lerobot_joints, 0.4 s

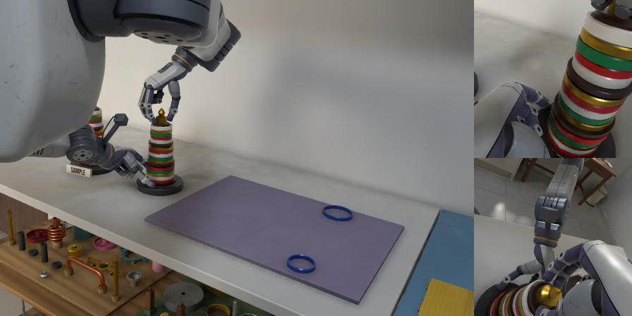R joints 76 -1 -57 20 90 -98 -105, 638 -47 192, 0 0 -100, -57 82 0, 30, tips 15 24 124, 24 69 125, 6 69 125, -10 40 66, -21 39 59. L joints 36 19 -63 75 4 -30 103, 629 -20 27, 21 -68 -70, -96 -27 -2, 53, tips 22 -1 125, 19 -94 126, 6 -44 73, -10 -40 65, -21 -40 59. Torso joints 802. Base. Camera -427 -375 468, 94 11 -32, 14 -99 7
{"right_j1.pos": 76.0, "right_j2.pos": -0.6, "right_j3.pos": -56.6, "right_j4.pos": 20.3, "right_j5.pos": 89.7, "right_j6.pos": -98.3, "right_j7.pos": -105.2, "right_grip.pos": 31, "right_thumb_x.pos": 14.8, "right_thumb_y.pos": 24.1, "right_thumb_z.pos": 124.1, "right_index_x.pos": 24.0, "right_index_y.pos": 69.1, "right_index_z.pos": 125.0, "right_middle_x.pos": 6.1, "right_middle_y.pos": 68.7, "right_middle_z.pos": 125.4, "right_ring_x.pos": -9.7, "right_ring_y.pos": 40.3, "right_ring_z.pos": 66.1, "right_little_x.pos": -20.9, "right_little_y.pos": 39.5, "right_little_z.pos": 59.1, "left_j1.pos": 35.7, "left_j2.pos": 18.7, "left_j3.pos": -63.3, "left_j4.pos": 74.6, "left_j5.pos": 4.3, "left_j6.pos": -30.1, "left_j7.pos": 102.5, "left_grip.pos": 55, "left_thumb_x.pos": 22.2, "left_thumb_y.pos": -1.4, "left_thumb_z.pos": 124.8, "left_index_x.pos": 18.6, "left_index_y.pos": -94.2, "left_index_z.pos": 126.1, "left_middle_x.pos": 6.1, "left_middle_y.pos": -43.7, "left_middle_z.pos": 72.5, "left_ring_x.pos": -10.0, "left_ring_y.pos": -40.0, "left_ring_z.pos": 65.1, "left_little_x.pos": -21.3, "left_little_y.pos": -39.6, "left_little_z.pos": 58.5, "t1.pos": 802.0, "forward.pos": 0.0, "left.pos": 0.0, "turn_left.pos": 0.0}

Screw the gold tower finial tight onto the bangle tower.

{"right_j1.pos": 77.3, "right_j2.pos": -2.6, "right_j3.pos": -56.8, "right_j4.pos": 15.0, "right_j5.pos": 89.5, "right_j6.pos": -98.3, "right_j7.pos": -107.9, "right_grip.pos": 8, "right_thumb_x.pos": 15.6, "right_thumb_y.pos": 34.5, "right_thumb_z.pos": 122.3, "right_index_x.pos": 23.3, "right_index_y.pos": 63.3, "right_index_z.pos": 124.0, "right_middle_x.pos": 6.3, "right_middle_y.pos": 62.4, "right_middle_z.pos": 123.4, "right_ring_x.pos": -9.7, "right_ring_y.pos": 40.4, "right_ring_z.pos": 63.1, "right_little_x.pos": -20.9, "right_little_y.pos": 39.5, "right_little_z.pos": 57.1, "left_j1.pos": 35.8, "left_j2.pos": 18.1, "left_j3.pos": -64.0, "left_j4.pos": 72.6, "left_j5.pos": 5.1, "left_j6.pos": -30.0, "left_j7.pos": 102.1, "left_grip.pos": 54, "left_thumb_x.pos": 14.7, "left_thumb_y.pos": -1.2, "left_thumb_z.pos": 124.7, "left_index_x.pos": 14.7, "left_index_y.pos": -94.0, "left_index_z.pos": 125.8, "left_middle_x.pos": 6.1, "left_middle_y.pos": -43.7, "left_middle_z.pos": 72.4, "left_ring_x.pos": -10.0, "left_ring_y.pos": -40.0, "left_ring_z.pos": 64.9, "left_little_x.pos": -21.1, "left_little_y.pos": -39.7, "left_little_z.pos": 58.5, "t1.pos": 801.3, "forward.pos": 0.0, "left.pos": 0.1, "turn_left.pos": 0.0}
